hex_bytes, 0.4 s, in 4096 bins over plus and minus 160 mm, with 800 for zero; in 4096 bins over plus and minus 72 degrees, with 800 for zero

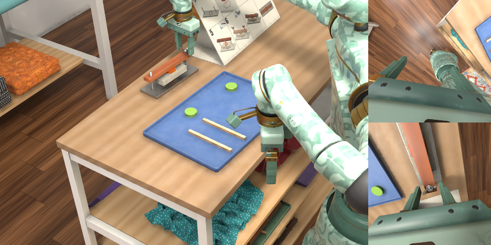R -60 1010 1730, 0 100 0, -73 0 69, 45. L 141 879 980, 0 100 0, 8 0 100, 110. Base. Camera 1098, -4 61 79, 100 6 0

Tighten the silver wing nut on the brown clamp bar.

80A8017FB8008032A896B800800800800800800000800800800
